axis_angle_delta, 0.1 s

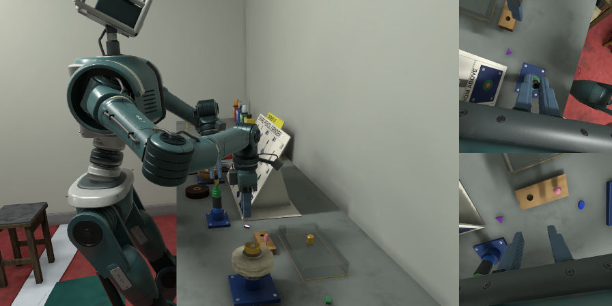R 389 -228 902, -1 0 -100, 0 -100 0, 38. L 313 -90 956, 8 -44 -89, -99 -16 -1, 11. Base. Camera 294 -1113 1320, 6 96 -28, 100 -7 -3

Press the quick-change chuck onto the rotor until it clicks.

right position: 0.1 0.0 0.0; rotation: 0.26 0.96 0.03 0.1
left position: 0.0 0.1 -1.4; rotation: 0.74 0.67 0.00 1.2; gripper: 0.0
